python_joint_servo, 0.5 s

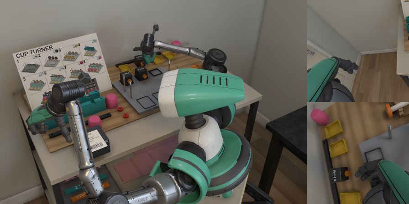R joints 148 79 -113 102 -118 97 15, 569 -537 150, 82 -38 -44, -57 -40 -72, 72, tips 15 3 124, 24 90 126, 7 90 126, -10 40 66, -21 40 59. L joints 147 62 -66 88 90 -116 26, 458 347 368, 0 0 -100, -100 0 0, 96, tips 15 12 123, 24 -105 124, 6 -106 125, -10 -40 66, -21 -39 59. Torso joints 113. Base. Camera -115 932 1064, 31 -73 -61, -92 -38 -1
right.servo_j([2.590, 1.382, -1.974, 1.775, -2.059, 1.691, 0.264])
right.gripper.move(0.072)
right.move_thumb(0.015, 0.003, 0.124)
right.move_index(0.024, 0.090, 0.126)
right.move_middle(0.007, 0.090, 0.126)
right.move_ring(-0.010, 0.040, 0.066)
right.move_little(-0.021, 0.040, 0.059)
left.servo_j([2.564, 1.079, -1.149, 1.534, 1.569, -2.017, 0.458])
left.gripper.move(0.096)
left.move_thumb(0.015, 0.012, 0.123)
left.move_index(0.024, -0.105, 0.124)
left.move_middle(0.006, -0.106, 0.125)
left.move_ring(-0.010, -0.040, 0.066)
left.move_little(-0.021, -0.039, 0.059)
torso.move(0.113)
base.move(0.000, 0.000, 0.000)

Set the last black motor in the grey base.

right.servo_j([2.513, 1.332, -1.855, 1.474, -1.790, 1.517, 0.866])
left.move_little(-0.022, -0.039, 0.059)
